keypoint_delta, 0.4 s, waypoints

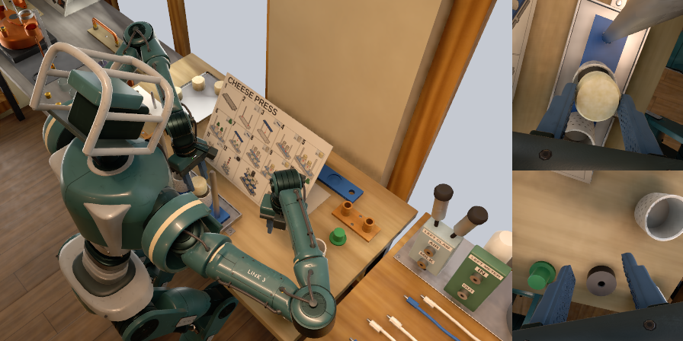R 68 1081 652, -1 100 -1, 96 1 -27, 51. L -167 1084 820, 15 98 -13, -64 0 -77, 45. Base. Camera 1213, 0 78 62, 100 0 0

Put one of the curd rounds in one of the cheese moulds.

R500500500 L505528500502500503497500497 B500500500
